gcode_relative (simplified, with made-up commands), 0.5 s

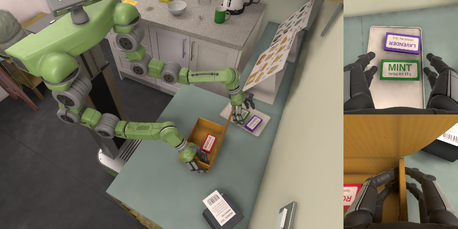R 642 -108 37, 76 -4 -65, 1 -100 8, 2, tips 19 -8 146, 18 10 146, -18 8 145, -18 -10 145. L 718 276 40, 56 -11 -82, -19 -98 0, 112, tips 18 64 147, 18 -64 147, -18 -64 147, -18 64 146. Base. Camera 715 -492 976, -31 50 -81, 88 48 -4

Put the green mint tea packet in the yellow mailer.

T1 G91 G1 X0.0 Y0.0 Z0.0 A0.0 B0.0 C0.0 S0.0
T2 G91 G1 X0.6 Y-0.3 Z-12.1 A0.0 B0.0 C0.0 S110.7
T2 M100 (thumb) 0.0 -1.8 0.0
T2 M100 (index) 0.0 1.7 0.0
T2 M100 (middle) 0.0 1.5 0.0
T2 M100 (ring) 0.0 -1.0 0.2
